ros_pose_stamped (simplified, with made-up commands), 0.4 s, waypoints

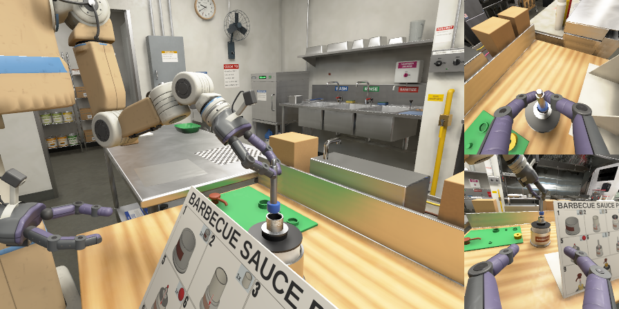R 337 152 203, 47 86 -20, 88 -48 0, 75, tips 0 -46 146, 0 45 146. L 486 435 260, 71 23 -67, 31 -95 0, 6, tips 0 10 145, 0 -13 146. Camera 806 59 436, -73 63 -28, 66 75 -5
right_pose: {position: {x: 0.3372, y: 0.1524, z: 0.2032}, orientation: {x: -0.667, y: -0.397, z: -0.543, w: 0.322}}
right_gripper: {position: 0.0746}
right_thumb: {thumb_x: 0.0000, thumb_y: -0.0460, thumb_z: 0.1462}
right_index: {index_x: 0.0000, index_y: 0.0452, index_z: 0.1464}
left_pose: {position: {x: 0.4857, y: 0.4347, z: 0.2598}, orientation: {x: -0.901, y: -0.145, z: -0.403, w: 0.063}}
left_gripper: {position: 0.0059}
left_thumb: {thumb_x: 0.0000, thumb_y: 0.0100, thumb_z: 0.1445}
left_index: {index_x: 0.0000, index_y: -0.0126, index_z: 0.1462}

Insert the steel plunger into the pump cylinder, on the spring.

right_pose: {position: {x: 0.3371, y: 0.1520, z: 0.2032}, orientation: {x: -0.666, y: -0.397, z: -0.543, w: 0.322}}
right_thumb: {thumb_x: 0.0000, thumb_y: -0.0465, thumb_z: 0.1462}
right_index: {index_x: 0.0000, index_y: 0.0452, index_z: 0.1461}
left_pose: {position: {x: 0.4879, y: 0.4343, z: 0.2404}, orientation: {x: -0.901, y: -0.146, z: -0.404, w: 0.062}}
left_gripper: {position: 0.0000}
left_thumb: {thumb_x: 0.0000, thumb_y: -0.0213, thumb_z: 0.1238}
left_index: {index_x: 0.0000, index_y: 0.0365, index_z: 0.1071}
